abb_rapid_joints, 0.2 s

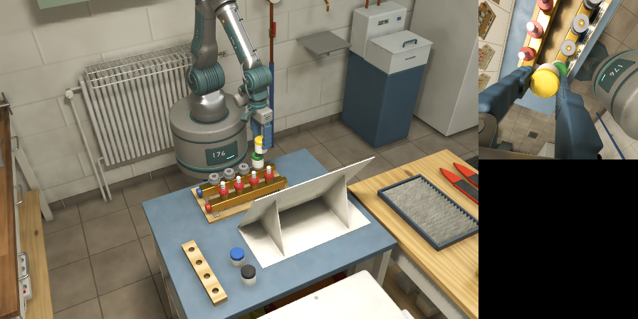R joints -11 6 131 -2 42 -89, 394 64 1053, 0 -2 -100, -98 -19 0, 43. Torso joints 226. Base. Camera 1544 -451 1973, -73 28 -63, 39 92 -5
MoveAbsJ [-10.8,6.4,131.0,-1.6,42.5,-88.9], vmax, fine, tool0;
g_MoveTo 43.1;
Set_torso [226.2];
Set_base [0.0,0.0,0.0];

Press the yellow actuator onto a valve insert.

MoveAbsJ [-5.5,3.4,132.8,-2.1,43.7,-88.9], vmax, fine, tool0;
g_MoveTo 33.4;
